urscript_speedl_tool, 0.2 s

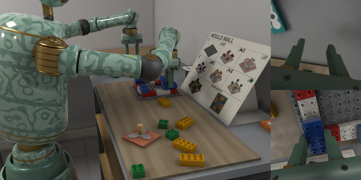R 137 397 1166, 0 100 0, -23 0 97, 30. L -28 347 1522, 1 100 -1, 97 -1 22, 41. Base. Camera 459, -1 34 94, 100 3 0

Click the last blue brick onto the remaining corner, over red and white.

speedl(in_tool([0.002, -0.006, 0.010, 0.00, 0.00, 0.00]), a=5) # right
rq_move(252) # right
speedl(in_tool([0.000, 0.000, 0.000, 0.00, 0.00, 0.00]), a=5) # left
rq_move(159) # left
set_base([0.000, 0.000, 0.00])
